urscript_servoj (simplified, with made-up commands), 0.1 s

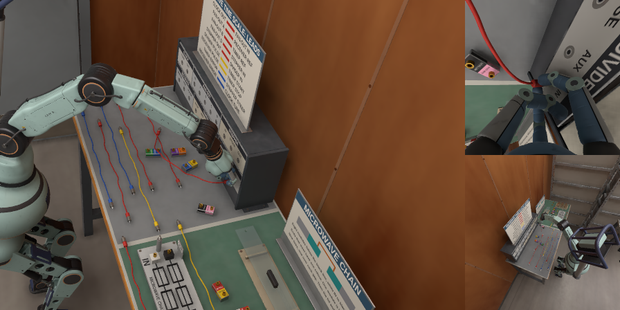R joints 28 33 72 22 42 -35, 623 -286 105, 46 -4 -89, 88 -9 46, 18, tips 0 28 100, 10 -5 140, -11 -3 140. Torso joints 218. Base. Camera -18 -1400 1418, 36 64 -68, 92 -36 16
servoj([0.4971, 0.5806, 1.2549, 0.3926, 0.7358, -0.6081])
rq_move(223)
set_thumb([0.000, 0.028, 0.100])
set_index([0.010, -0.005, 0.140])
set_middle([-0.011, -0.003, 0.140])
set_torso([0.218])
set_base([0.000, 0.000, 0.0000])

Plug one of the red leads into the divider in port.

servoj([0.4934, 0.5999, 1.2202, 0.3857, 0.7460, -0.5966])
rq_move(248)
set_index([-0.008, -0.003, 0.131])
set_middle([0.006, -0.002, 0.131])
set_base([0.000, 0.000, 0.0001])
